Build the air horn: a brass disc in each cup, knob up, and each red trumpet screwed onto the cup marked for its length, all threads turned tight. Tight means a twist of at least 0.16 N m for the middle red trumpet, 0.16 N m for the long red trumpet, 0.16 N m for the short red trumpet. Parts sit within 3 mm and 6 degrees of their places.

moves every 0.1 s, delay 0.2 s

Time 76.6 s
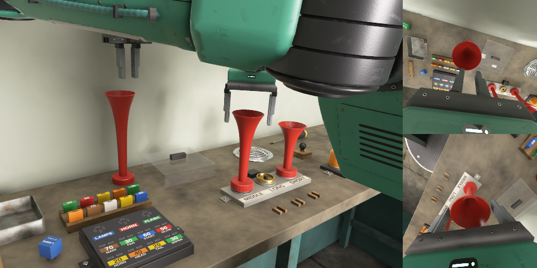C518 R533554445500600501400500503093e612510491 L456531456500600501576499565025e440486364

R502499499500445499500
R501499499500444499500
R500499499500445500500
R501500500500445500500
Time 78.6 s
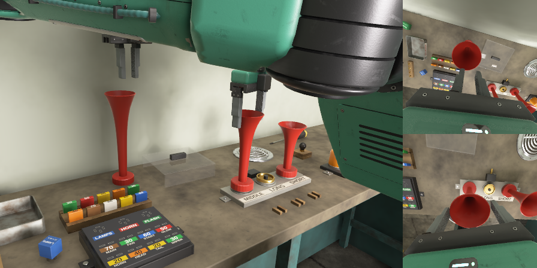C518 R533554445500600501556499583093e612503491 L456531456500600501576499565025e440486364

R501499499500480499500
R501499499500491500500
hold
hold
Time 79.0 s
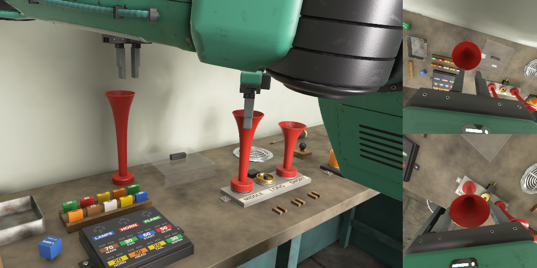C518 R533554445501600501516498599079e612503492 L456531456500600501576499565025e440486364

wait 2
R501499499500523500500
R501499499500546501500e501501500
R500499499500554501500
R501499499500556501500
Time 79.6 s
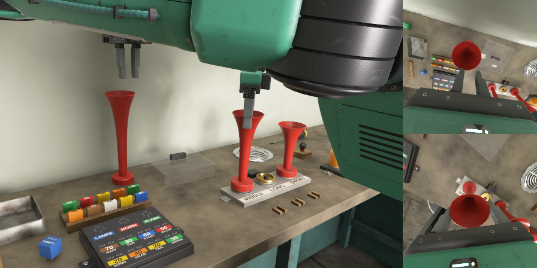C518 R533554445501600501528499596079e612503492 L456531456500600501576499565025e440486364

R501499499500555501500
R501499499500555501500
R501499500500555501500e501502500
R501499500500556501500
